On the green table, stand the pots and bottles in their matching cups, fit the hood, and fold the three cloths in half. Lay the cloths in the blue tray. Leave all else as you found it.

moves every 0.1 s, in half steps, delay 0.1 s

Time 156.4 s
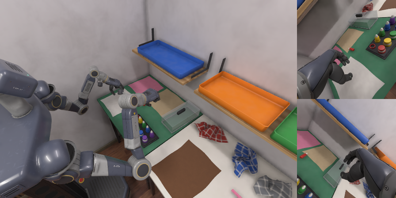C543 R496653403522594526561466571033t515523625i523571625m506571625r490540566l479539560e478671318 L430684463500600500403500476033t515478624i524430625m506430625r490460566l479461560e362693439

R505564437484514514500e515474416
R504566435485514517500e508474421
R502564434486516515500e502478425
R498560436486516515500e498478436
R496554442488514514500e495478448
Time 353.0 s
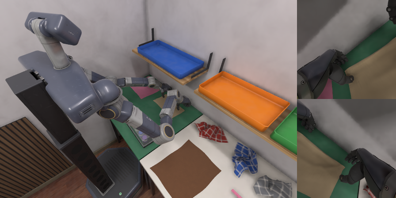C543 R551714449502600501579498561052t515513625i521580626m504580626r487581621l472583609e507662356 L527723495512599507415514449051t515486625i521420625m504420625r487419622l472417610e422661464

L504504506
L504504506t500498500
L502504505
Lt500499500
hold
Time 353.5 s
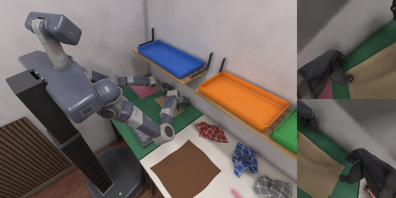C543 R551714449502600501579498561052t515513625i521580626m504580626r487581621l472583609e507662356 L529723496512599507415514449050t515485624i521420625m504420625r487419622l472417610e425658464

hold
Lt500499500
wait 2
R498496499t500492500i500508500m500508500r500508500l500508499 L493500501500500500500t500508500i500492500m500492500r500492500l500492499
R496494498499500502500t500487500i500514500m500513500r500514500l500513498 L491494500t500516500i500487500m500486500r500487500l500488497
R495492497 L489486499500500500500t500519500
R493490496 L487476498t500515499i500494500
R491488496497498501500 L482468500499500502500t500503500
